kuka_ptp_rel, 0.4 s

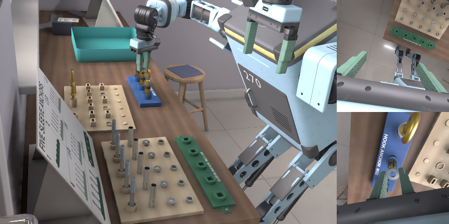R joints 148 91 -115 127 -90 91 104, 365 -426 115, 0 0 -100, 92 38 0, 26. L joints 25 138 39 108 144 -96 41, 368 278 419, 0 0 -100, 0 -100 0, 110. Torso joints 346. Base. Camera 907 907 689, -40 -79 -47, -91 41 9

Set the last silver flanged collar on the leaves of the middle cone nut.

R: PTP_REL {A1 -0.76, A2 0.29, A3 -0.33, A4 0.41, A5 -0.75, A6 -0.79, A7 0.14}
R: GRIP(0.0)
